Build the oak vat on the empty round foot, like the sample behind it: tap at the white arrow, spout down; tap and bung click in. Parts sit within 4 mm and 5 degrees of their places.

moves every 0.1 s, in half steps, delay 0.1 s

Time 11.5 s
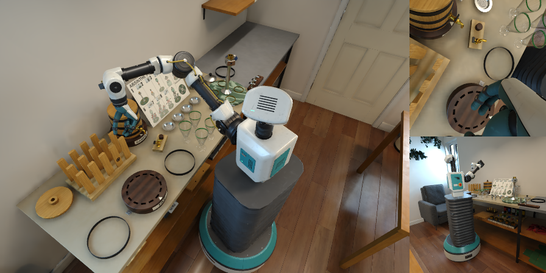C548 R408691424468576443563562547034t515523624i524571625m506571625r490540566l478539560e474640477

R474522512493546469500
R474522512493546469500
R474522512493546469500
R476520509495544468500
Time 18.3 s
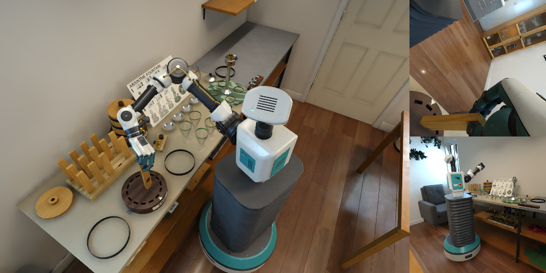C548 R439709390482590460585494448009t515535625i521559626m505559625r490540566l478539560e471647480

R553496455
R537496470
R518498484
R507498496
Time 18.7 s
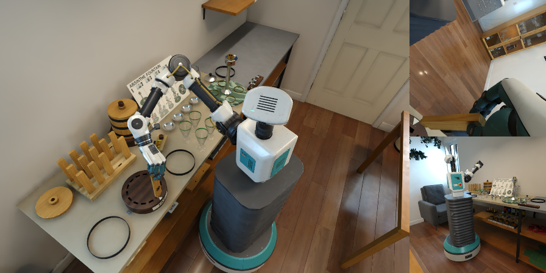C548 R451709381483590460585493448009t515535625i521559626m505559625r490540566l478539560e473639474

hold
hold
hold
hold
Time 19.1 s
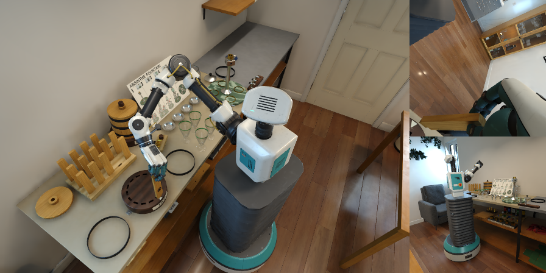C548 R451709380483590460585493448009t515535625i521559626m505559625r490540566l478539560e473640474

R499496498
hold
hold
hold
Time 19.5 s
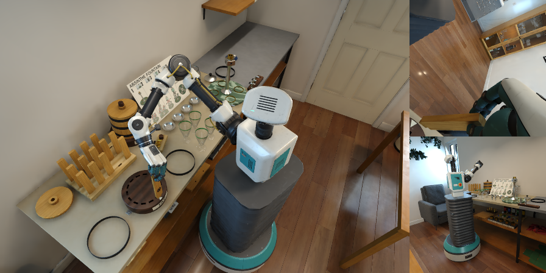C548 R451709380483590460585493448009t515535625i521559626m505559625r490540566l478539560e473639474

R499504502504496499500
R493512506508494500500
R488516508508496500500
R486516508505498503500
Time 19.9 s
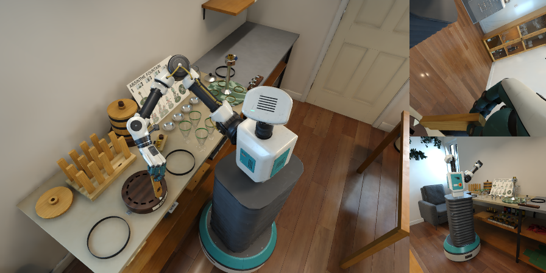C548 R450711381484591462586494450009t515535625i521559626m505559625r490540566l478539560e472639471

R490512509
R495510506
R499508502
R502510499
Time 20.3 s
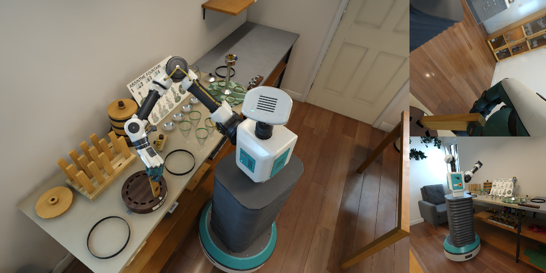C548 R447714383484592464587496450009t515535625i521559626m505559625r490540566l478539560e470641471

R502510499
R504510499
hold
hold
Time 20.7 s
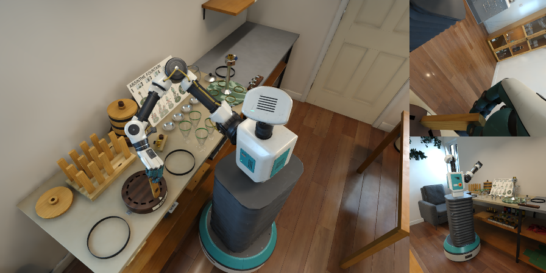C548 R447717383484592464587496450009t515535625i521559626m505559625r490540566l478539560e469642471

hold
R501502502499500498500
R499510502499500496500
R495514504496500495500
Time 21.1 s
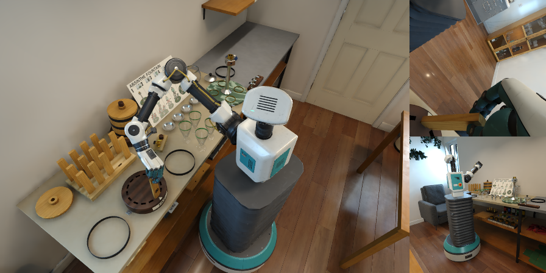C548 R447718383485592463587494450009t515535625i521559626m505559625r490540566l478539560e469643471

R495512504496500495500
hold
hold
hold
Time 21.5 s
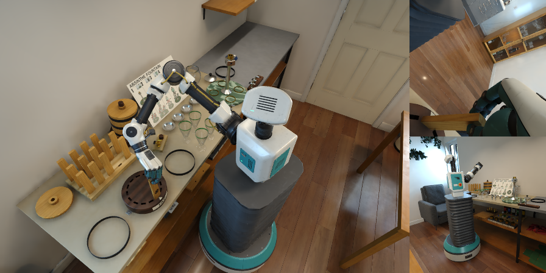C548 R446720384487591462586491450009t515535625i521559626m505559625r490540566l478539560e467645472

Rt499501500i500499500m500499500
R502494499t499500500i500499500
R502478499t500499500i500501500m500501500
R499458504t500498500i500503500m500503500
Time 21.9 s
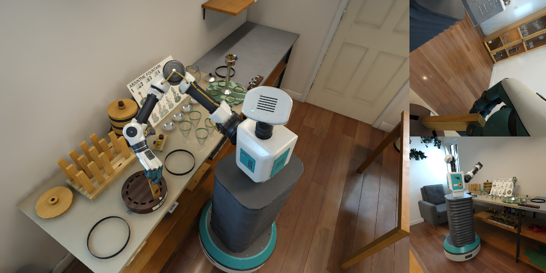C548 R446720383487592462586491450011t515533625i522559626m505560625r490540566l478539560e467645472

R485450526502500499500t500496500i499505500m500505500
R465458550t500489500i500511500m500511500
R444476571504500499500i501509500m501508500
R435492582t500494499i502506499m501505500
